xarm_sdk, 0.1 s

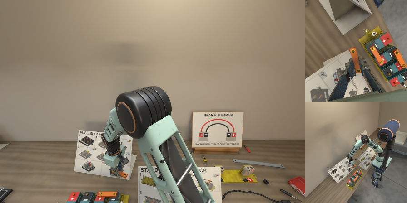R 369 332 155, 0 0 -100, -94 33 0, 19. Base. Camera 12 135 797, 90 0 -44, 0 -100 0
arm.set_servo_cartesian([368.7, 332.4, 154.6, 179.8, -0.1, -109.2])
arm.set_gripper_position(117)
base.move(0.0, 0.0, 0.0)

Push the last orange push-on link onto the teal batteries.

arm.set_servo_cartesian([348.0, 380.4, 154.3, 179.7, 0.3, -104.7])
arm.set_gripper_position(56)
base.move(-0.1, -0.2, 0.0)
